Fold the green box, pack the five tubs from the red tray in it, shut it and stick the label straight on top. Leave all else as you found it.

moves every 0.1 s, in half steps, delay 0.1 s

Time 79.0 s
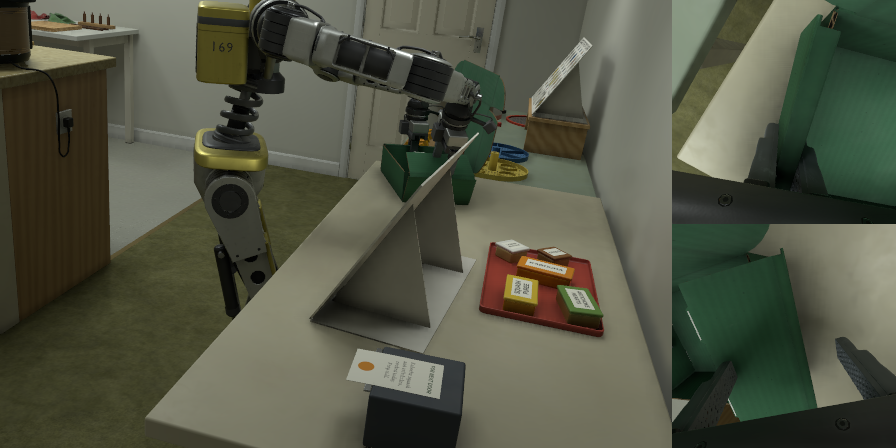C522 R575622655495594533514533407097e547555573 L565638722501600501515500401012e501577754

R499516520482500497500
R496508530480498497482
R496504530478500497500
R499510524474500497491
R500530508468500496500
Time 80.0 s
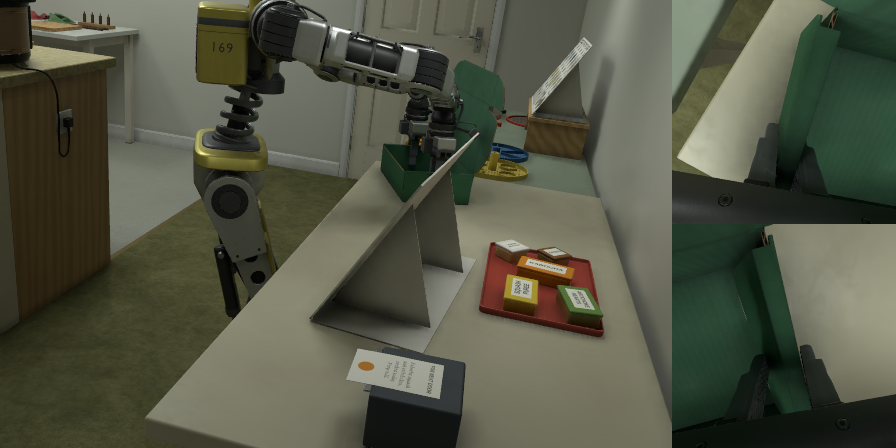C522 R574634659502599485515485402033e550555605 L565638722501600500515500401012e501578754

R506512462478500497490
R506512464486500499490
R505516472500502502490
R503518486512502503490
R502518494520500503490
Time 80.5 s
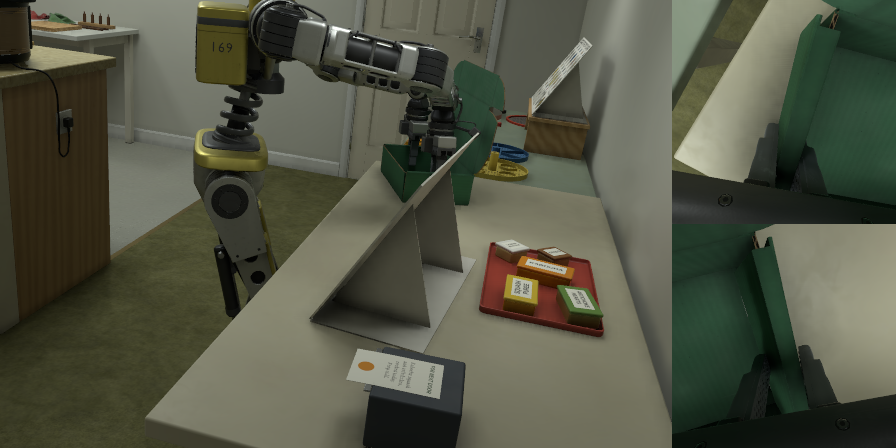C522 R575633657502599488515487402025e550555598 L565638722501600500515500401012e501578754

R502518498522500505490
R502516496512500503490e499504478
R502516496500500500500
R500524498494500500500
R500532498496500500495
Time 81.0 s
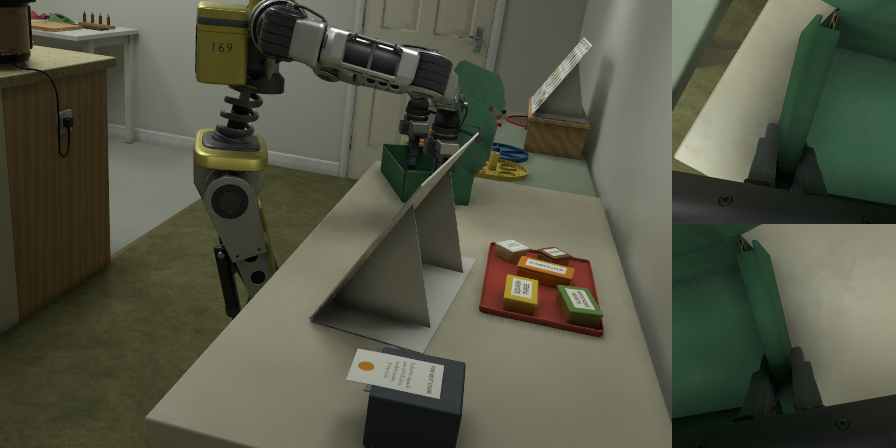C522 R575634657500600501515501401015e550556593 L565638722501600500515500401012e501578754

R500536498498500502495
R500532500
R500530500
hold
hold
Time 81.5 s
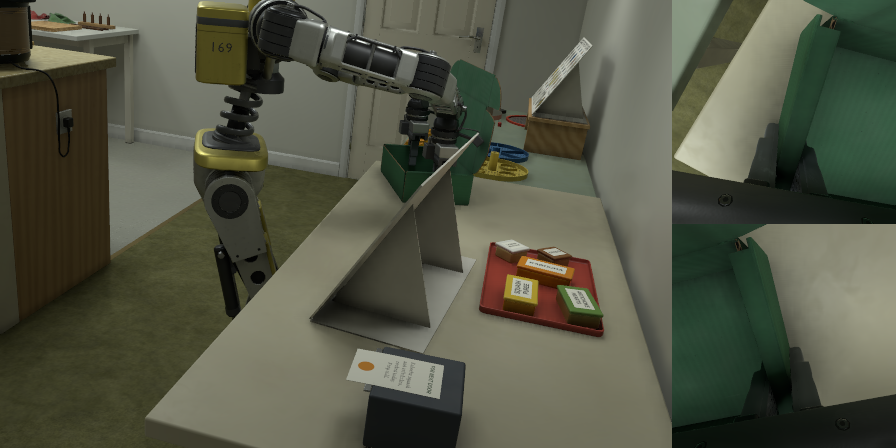C522 R575637657501600499515499401013e550557594 L565638722501600500515500401012e501578754

hold
R504502502500500500500 L504504502500500500500
hold
L502504502
hold
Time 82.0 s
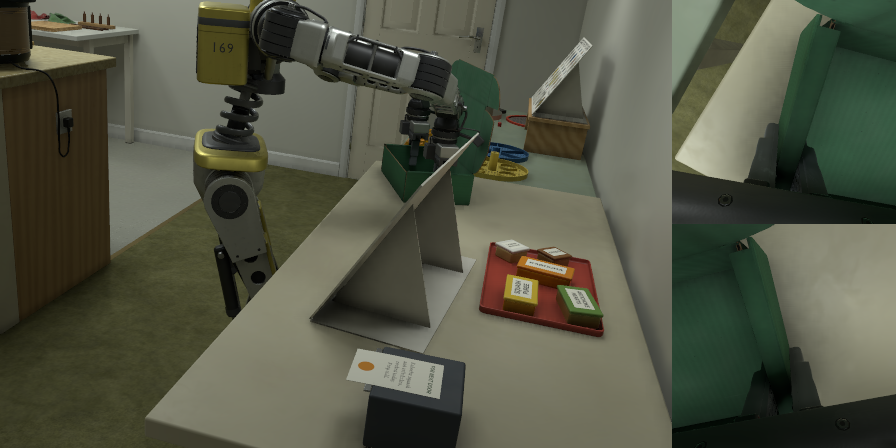C522 R575637657501600499515499401013e550557594 L566638722501600500515500401012e501578754

R500500500 L500500500
hold
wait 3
R500500500500500500522 L500500500500500500522
hold
hold
